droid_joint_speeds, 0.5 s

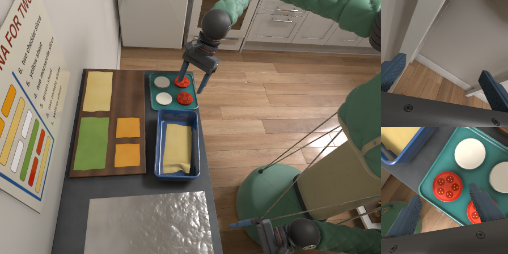R joints 63 64 -67 124 -105 71 10, 681 -255 955, 28 31 -91, 73 -68 0, 71. L joints -24 8 -5 132 -6 -44 -145, 560 241 736, 90 0 -44, 17 -93 33, 110. Torso joints 671. Camera 847 303 1559, -19 -52 -83, -98 13 15

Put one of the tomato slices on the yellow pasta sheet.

[-0.08, -0.09, -0.06, -0.10, -0.10, -0.05, -0.10, 0.35, 0.00, 0.00, 0.00, 0.00, 0.00, 0.00, 0.00, 0.00, 0.000]
